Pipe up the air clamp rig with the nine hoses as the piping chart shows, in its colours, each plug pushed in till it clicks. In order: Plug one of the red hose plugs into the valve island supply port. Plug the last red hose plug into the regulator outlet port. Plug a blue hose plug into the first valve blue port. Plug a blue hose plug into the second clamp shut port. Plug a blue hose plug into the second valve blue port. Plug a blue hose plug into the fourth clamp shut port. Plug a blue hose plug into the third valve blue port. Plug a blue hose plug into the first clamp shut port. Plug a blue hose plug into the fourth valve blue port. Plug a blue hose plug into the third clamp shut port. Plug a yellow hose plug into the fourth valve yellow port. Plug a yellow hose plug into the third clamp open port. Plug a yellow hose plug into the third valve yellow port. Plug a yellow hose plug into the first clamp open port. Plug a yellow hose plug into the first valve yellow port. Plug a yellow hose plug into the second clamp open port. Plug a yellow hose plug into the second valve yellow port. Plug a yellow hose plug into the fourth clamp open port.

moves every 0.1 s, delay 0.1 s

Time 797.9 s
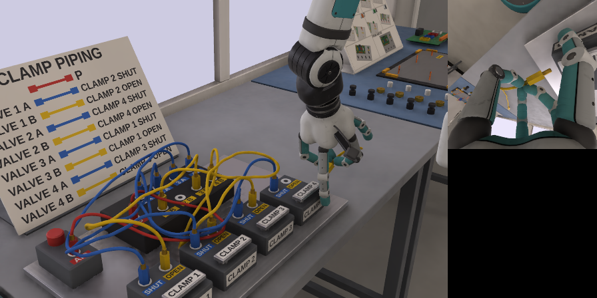C527 R552621470526591532422500563003t500491633i589471645m506508633r494507633l411471645e568468440

R498504495
R499502498
R500500499
R499497498
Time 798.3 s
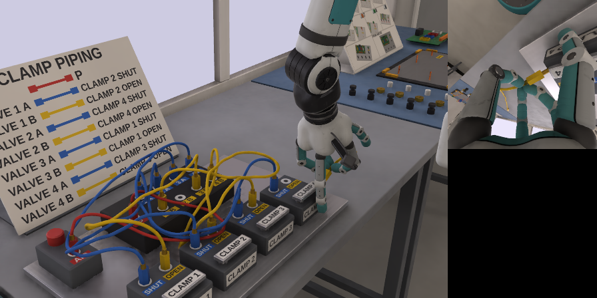C527 R551622469526591532422500563003t500491633i589471645m506508633r494507633l411471645e567469440

R498493496
R497492495t500507495m496495496r504495496
R496492495t500508494m496494495r505495495
R496492495t500509493m495493494r505494494
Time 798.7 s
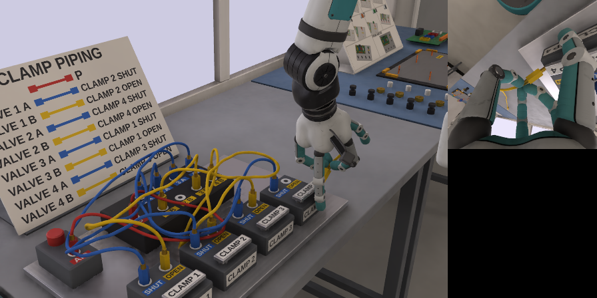C527 R549620467526591532422500563002t500491633i589471645m506508633r494507633l411471645e568467438

R496493494t500510492m494492493r506493493
R495494494t500511490r506492492
R495494494m494491492r507492492
R495495494
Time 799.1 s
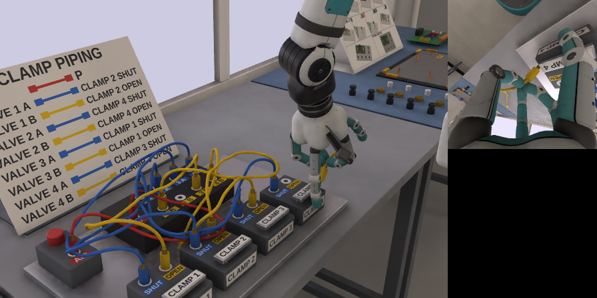C527 R547617465526591532422500563002t500492633i589471645m505507632r494507633l411471645e569466436

R495496494t500511491
R495497494t500508494i501499500m496494495r505494495l499499500
R496498495i503499499r505495495l497499499
R501497500t500509493i504499499r505494495l496498498
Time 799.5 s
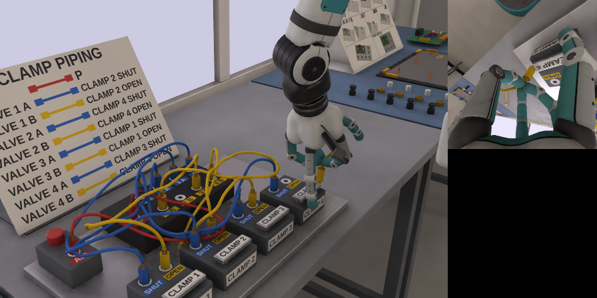C527 R544616462526591532422500563002t500491633i590471644m505507632r494507633l410471645e569466434

R506496506t500509492i503499499m495493494r506494494
R506496506t500510492
Rt500510491i499500500m495492493r506493493
Rl501501501
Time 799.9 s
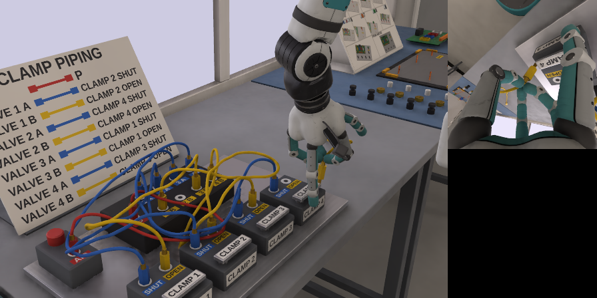C527 R546615464525591532422500563002t500492633i593470643m505507632r494507633l407469643e571465435

Rt500509492i498501501m495493494r506494494l503501501
Rt500506495i497501501m497496497r504497497l504502502
R501498500
R501489500
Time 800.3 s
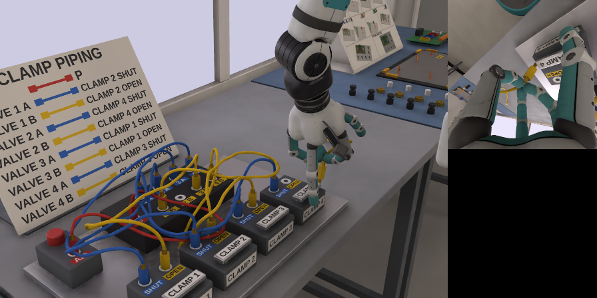C527 R546615464526591532422500563002t500491634i590471645m505507632r494507633l410471645e571465435

R501478501499499500500
R496471500499497500500
R490468500500494500500t500504496i502499500m498497498r503497497l498499499
R478470499502489499500i505498498l495498498
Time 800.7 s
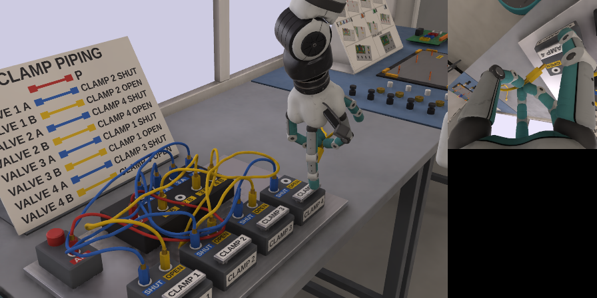C527 R543603464524592533419500559002t500491634i590471645m505507633r494507633l411471645e580459432

R467475498502484499500i506498497l493498497
R458479496502481499500i506498497l493498497
R454480496503479499500i505498497l495498497
R452481496503477499500i505498497l496498497
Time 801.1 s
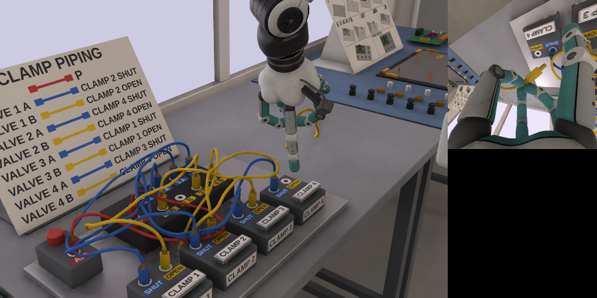C527 R525593463515590541406500534002t500491634i597468641m506507632r494507633l403469642e580458428

R452482496503477500500i504499497l496498497
R453481496503477500500i504499497l496499497
R453481496503477500500i504499497l496499497
R452481495503478501500l497499498
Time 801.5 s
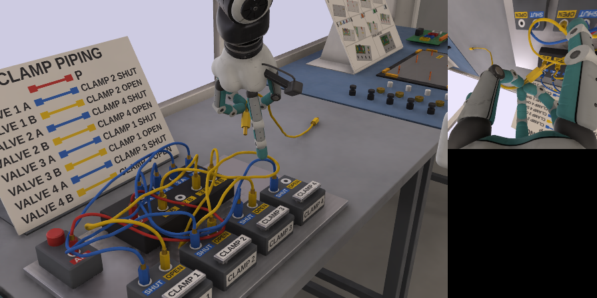C527 R503585461500588548400501499002t500491634i601467638m506507632r494507633l399467638e577460426

R452482496503478501500i503499498l497499498
R453487496503477501500
R454496496502477502500
R465514497502483502500
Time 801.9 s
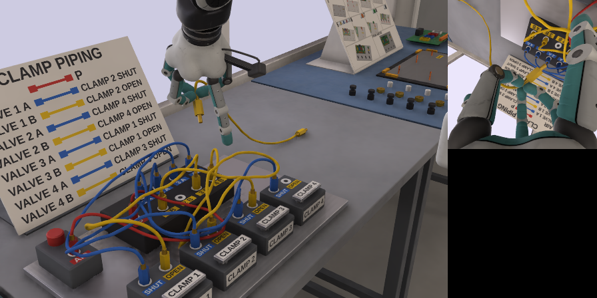C527 R480580458482586548406500465002t500491634i604466636m506507632r494507633l396466637e572463425

R479532498501489501500
R491541499500494501500
R499541500
R503541500
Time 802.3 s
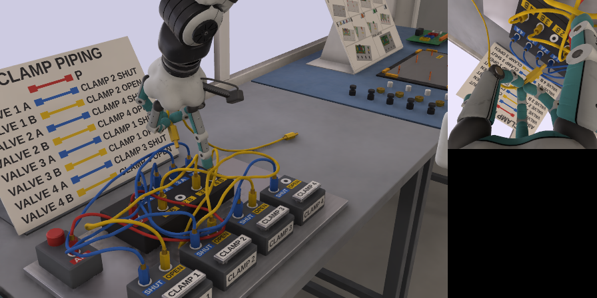C527 R473597458477585547411500455002t500491634i604466637m506507632r494507633l396466637e561472425

R503540500
R503533500
R502523500
R502514500
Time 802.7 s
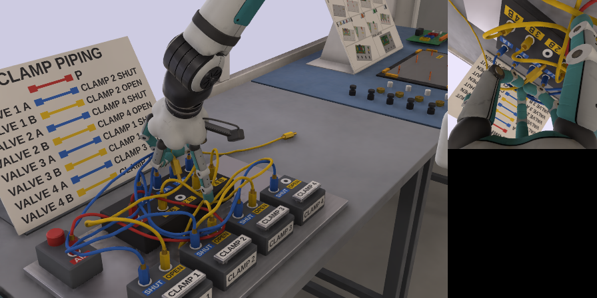C527 R474611458477585547410500456002t500491634i604467636m506507632r494507633l396466637e554479426

R502508501
R502504501
hold
hold
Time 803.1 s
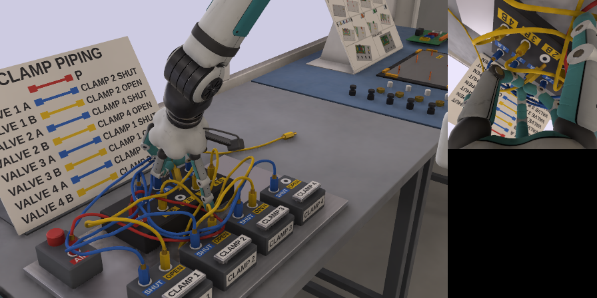C527 R474614458477586546410500456002t500491634i606466635m506507632r494507633l396466637e553481426

R504506503502500501500
R505511504
R503511504502500501500
R500509504
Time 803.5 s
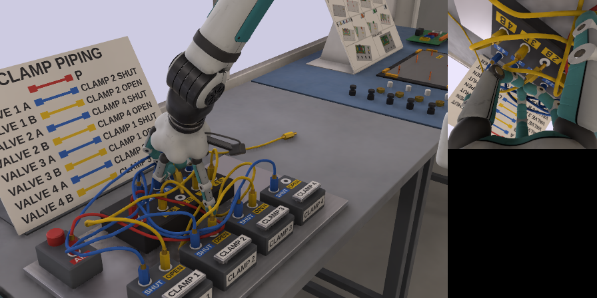C527 R474616458477585547410500456002t500491633i609466633m506507632r494507633l396466637e552482426

R498509504
R498509504
R499508504
R501507503
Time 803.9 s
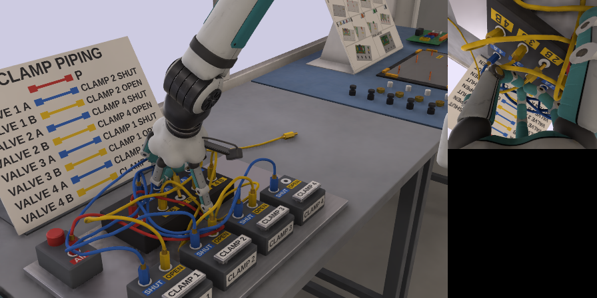C527 R473618458477585547410500457002t500491633i611466631m506507632r494507633l396466637e550484426

R502507501t500505496i494500505
R503506499t500506496i495501504r504497497
R505502497i495501504m497496497r505496496l501501501
R506500496t500507495i497501502l502501502
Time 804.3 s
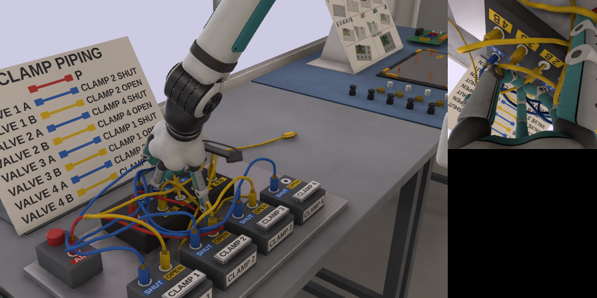C527 R474619458477585548410500456003t500491633i606466635m505507632r493507633l396466637e550484426

R506500494i497501502m496495496l503501502
R506499493t500508494i497501502r505495495l503501502
R507499492i495502503m496494495
R507499491t500507495i495502503m497495497r505496496l503501502
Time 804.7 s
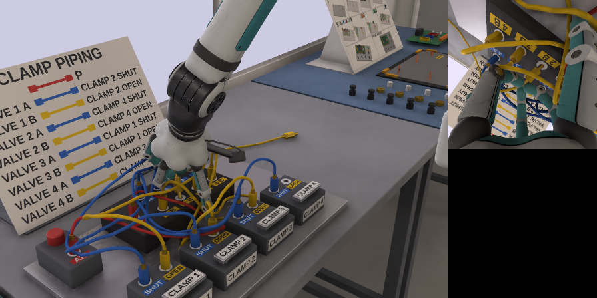C527 R475618457476584548410500456002t500491633i602467638m505508632r493507633l399468639e551483425

R507500490t500504497i498501502m498497498r504497498l501500500
R507500490i502500499l499499499
R507501490i504499497l496499497
R507502491i504499497r504497497l496499497
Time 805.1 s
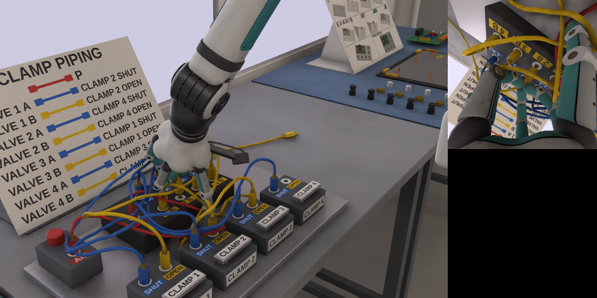C527 R476617454476584549410500457003t500491633i600467639m504509633r493507633l399467639e552482423

Rt500505496m499495497
R504502496i502500499r505496496l499500500
Rt500506496i501500500m498494496l501500501
Rt500507495i499500501r506495495l503501502
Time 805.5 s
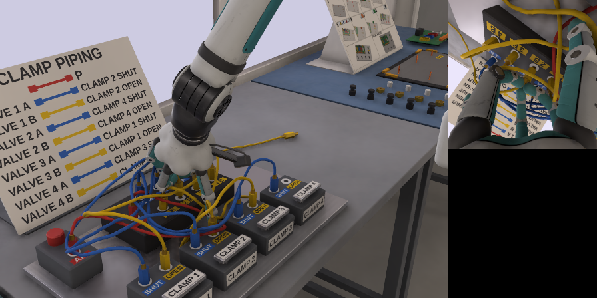C527 R476618453476584549410500457003t500491633i601467638m504509633r492507633l397467637e552482423

Ri498501501m498493495l504501502
Rt500508494i499500500l503501502
Ri499500500m497492494r507494494l503501502
Ri498501501l503501502
Rt500509493i497501502r507493493l503501502
R505501496t500509492i497501502m497491493l503501502
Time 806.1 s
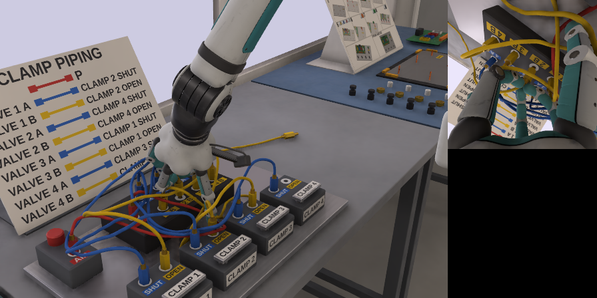C527 R476618453476584549410500457003t500492633i597468641m504509633r493507633l402468640e552482423

R505502496t500510492i497501502m496491493r508493493l504501502
R505504496i498501501m496490492r508492492l504501502
R505506496t500511491i498501501l504501502
R504508496i497501501l503501502
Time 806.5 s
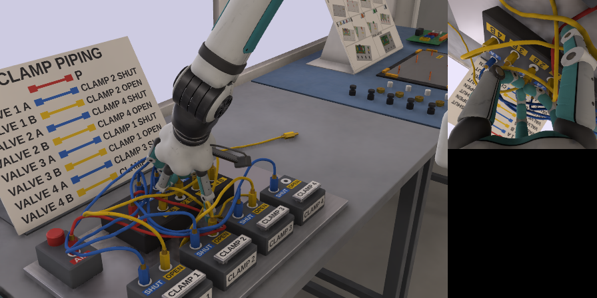C527 R477618453476584549410499457002t500492633i593470643m503509633r493506633l406470643e551483422

R504509496l503501502
R504511497i498501501l503501501
R504513497
hold
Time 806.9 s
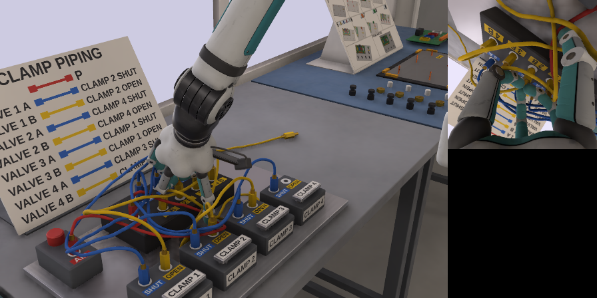C527 R477619453476584548410499457002t500492632i590471645m503509632r493506633l410471645e551483423

hold
Rr509493492
hold
Rl500500501
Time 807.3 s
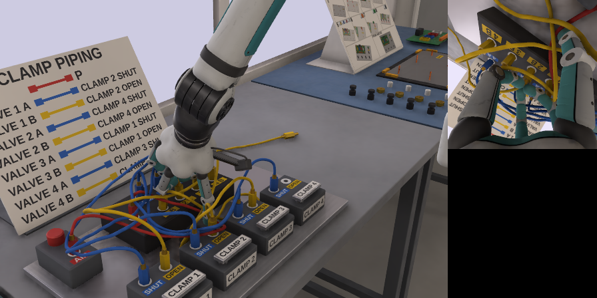C527 R477619453475585547410498457002t500492632i589471645m503509632r492506633l411471645e551483423

R506507497
R506505497
hold
hold
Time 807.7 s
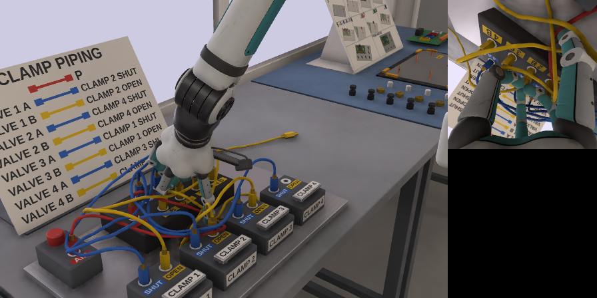C527 R477619452476585547410498457002t500492632i589471645m503509632r492506633l411471645e551483423

R505507497
R505508497
R505510497
R505512498
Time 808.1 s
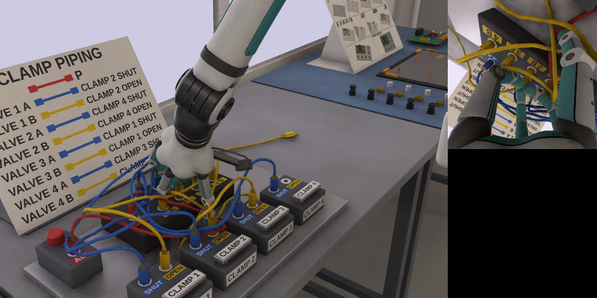C527 R477620452475585547410498457002t500492632i589471645m502509632r492506633l411471645e551483423

hold
hold
R504505499
R502499501m496490493l499500499
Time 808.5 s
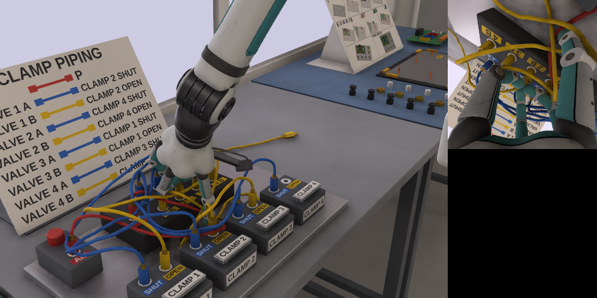C527 R477620453475585547410498457002t500492632i589471645m503509632r492506632l411471645e551483423

R502498501t500506494i506498497m499493495r506496495l494498496
Rt500497498i515495491m503500498r501503498l487496492
Rt500491500i516495490m507504500r498507500l483494489
Rt500491500i514495491m507505500r498508500l483495489
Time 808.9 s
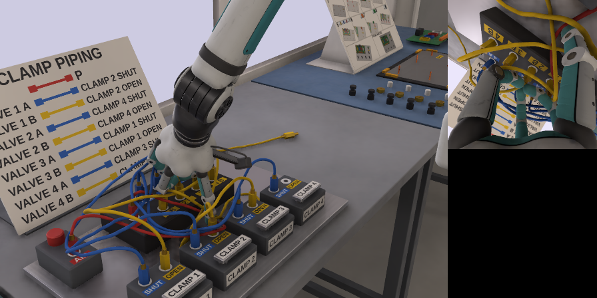C527 R477619453476585548410499457006t500489631i599468640m503510631r491508632l400468639e551483423

Rt500492501i516494487m508505501r498508501l487496490
Rt500494501i517494485m509505502r500504500
Rt500496501i514494486m510505503r500501500
Ri512494487m510505504
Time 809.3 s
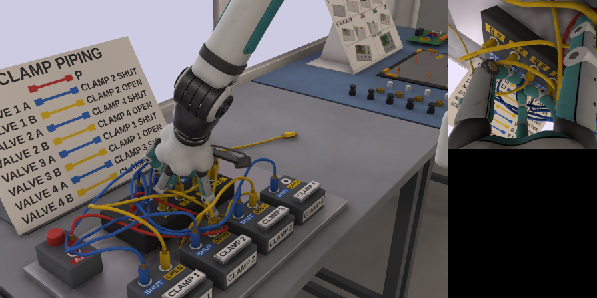C527 R476619454476584548410499457017t500481632i611467632m506512630r490514632l388464630e551483423

Rt500499501i511493487m510505505
R504501497t500500501i510493487m510505505r500500501
Ri509492488m510505505
Rt500501500i509492488m510505505
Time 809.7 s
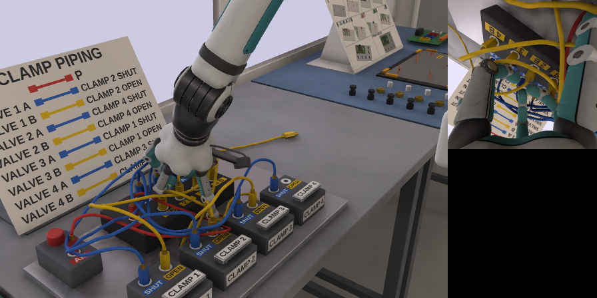C527 R476619454476584548410498457018t500481633i613466629m508513631r490514633l387464629e551483423

Rt500501500i509492488m510505505
Rt500501500m511505505
Rt500501500i507492489
Rm511505505
R504500497i506492490
R504491498501497496500i507492489r499500500
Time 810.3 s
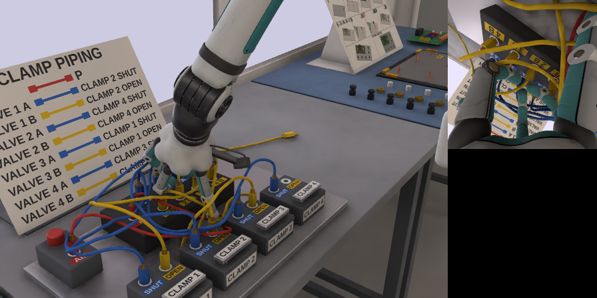C527 R476618454475584548409498458018t500483633i614464628m509513633r490514633l387464629e552483423

R502481500m511505504
R501472503501496496500
R501465506500496497500t500498500i507492489m506504501r499502500
R497457509t500495500i504497493m501504499r497505500
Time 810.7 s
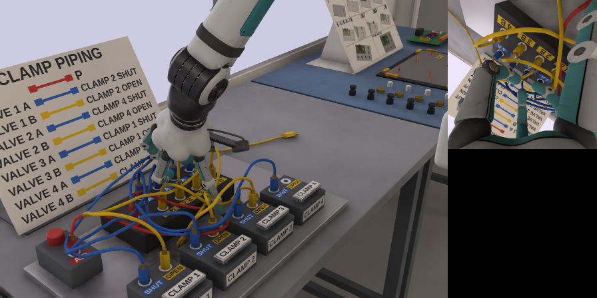C527 R476608455477585548411501455025t500482633i616457624m520518636r489514633l387464629e557476424

R495452511497499498500t500492500i503500495m497504497r495507500
R495448510492500495500t500491500i502502496m497504497r495507500
R497447510488503493500i502503496r496505500
R502453512485509493500i502503498m499501499
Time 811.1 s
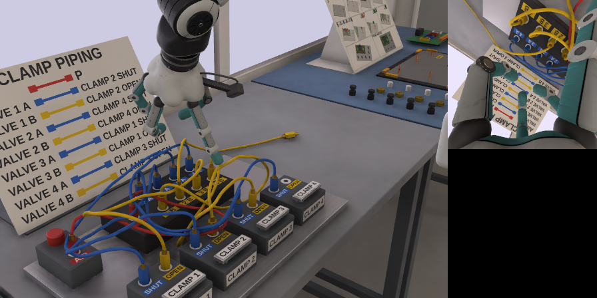C527 R474586459483590539410502456038t500473633i616459625m517522633r484521633l387464629e566468428

R507462516483516494500i499504502
R513478521487523496500i498503503
R517494524492528498500
R519504525495531499500
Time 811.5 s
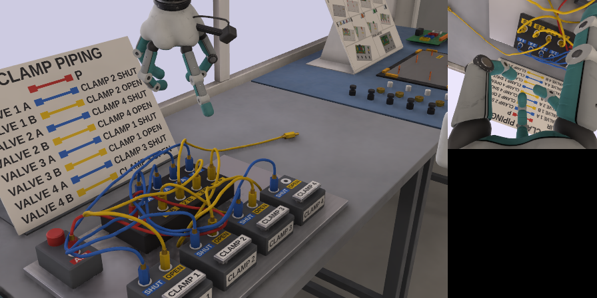C527 R478576467498597524401501486040t500472633i612463630m516523633r483522633l387464629e568467434

R520507525497532500500
R520508526498531500500
R520509526498531500500
R520510525499531501500
